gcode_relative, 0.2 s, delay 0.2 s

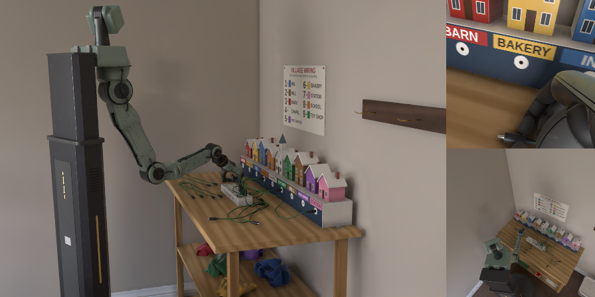R 746 -29 -2, 25 40 -88, 85 -53 0, 4, tips 23 39 128, 24 72 131, 8 52 89, -14 48 80. Base. Camera -1096 -1793 613, 70 69 -17, 70 -71 -2

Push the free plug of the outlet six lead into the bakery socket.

G91 G1 X0.0 Y0.0 Z0.0 A0.0 B0.0 C0.0 S0.0
M100 (thumb) 0.9 2.5 0.0
M100 (index) 1.0 -2.7 0.1
